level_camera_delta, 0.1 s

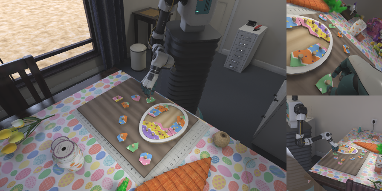R 47 660 731, 0 100 0, -57 0 -82, 11, tips 15 28 125, 15 65 125, 6 44 74, -10 40 66, -22 39 60. Base. Camera 723, 0 67 74, 100 0 0

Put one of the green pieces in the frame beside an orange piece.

R499505500t500500500i500500500m500500501r500500500l500500500 B500500500
